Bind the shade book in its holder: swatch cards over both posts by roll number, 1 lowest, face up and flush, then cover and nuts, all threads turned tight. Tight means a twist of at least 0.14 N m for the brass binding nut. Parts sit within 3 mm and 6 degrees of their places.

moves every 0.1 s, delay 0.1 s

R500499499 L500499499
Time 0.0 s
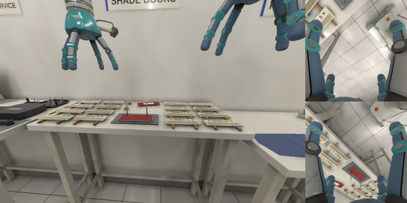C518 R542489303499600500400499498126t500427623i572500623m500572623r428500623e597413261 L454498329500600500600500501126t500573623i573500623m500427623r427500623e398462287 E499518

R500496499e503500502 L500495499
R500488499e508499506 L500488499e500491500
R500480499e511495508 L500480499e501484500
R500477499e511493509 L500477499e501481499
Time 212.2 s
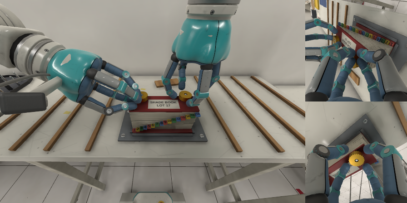C543 R518534294500600500520500402039t500474623i526500623m500526623r475500623e590486293 L490533287583556501469547418008t500511623i511500623m500489623r489500623e376494271 E500543

R500499499501445500500r499500500
R500499500500445500500
R499499500500444500500
R499499499500444500500 Lm500510495
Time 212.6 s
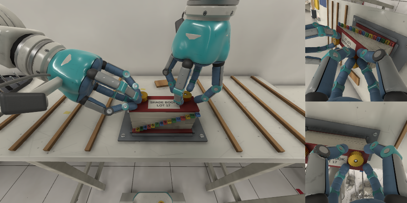C543 R518534294500600500580500440040t500473623i526500623m500527623r473500623e590482294 L490534287583556500468547418008t500511623i511500623m500489623r489500623e376494271 E500543

R500499499500445500500
R500499499500444500500
R500499499500444500500 Lr495500503
R500499499500444500500
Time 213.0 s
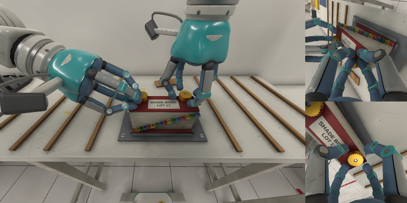C543 R518534293500600500595500530040t500473623i526500623m500527623r473500623e590478295 L490534287583556500468547418008t500511623i511500623m500489623r489500623e376494271 E500543

R500499499500444500500
R500499499500445500500
R501499500500445500500 Lr495500502
R501499500500445500500
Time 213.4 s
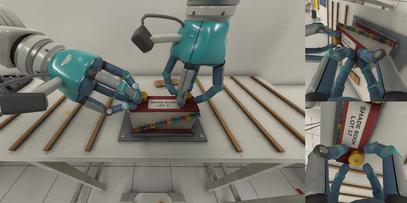C543 R518534293500600500542500591040t500473623i526500623m500527623r473500623e589475295 L490534287583556500468547418009t500511623i511500623m500489623r489500623e376494271 E500543

R501499500500444500500
R501499499500444500500
R500499500500444500500
R500499500500444500500
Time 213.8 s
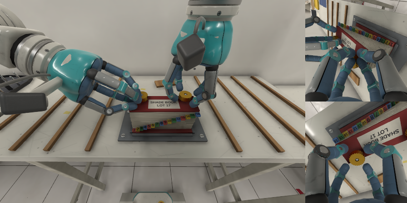C543 R518534293500600500461500592040t500473623i526500623m500527623r473500623e590472295 L490534287583556500468547418009t500511623i511500623m500489623r489500623e376494271 E500543

R501499500500445500500
R501499500500444500500
R501499500500448500500t500505500i495500500m500496500r504500500
R500499500500469500500t500513500i488500500m500488500r512500500 Lm500510496
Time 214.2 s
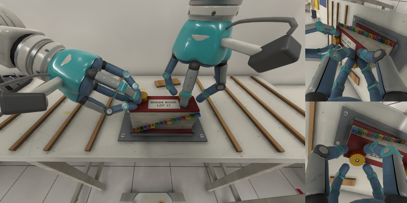C543 R518534293500600500406500534039t500473623i526500623m500526623r473500623e590470296 L490534287583556500468547418009t500511623i511500623m500489623r489500623e376494271 E500543

R500499500t500510500i491500500m500490500r510500500
Rt500505498i493500498m500493498r507500498
R500499500500505500500t500505496i489500494m500489494r509500495
R500500500500524500500t500509494i484500491m500483491r514500492
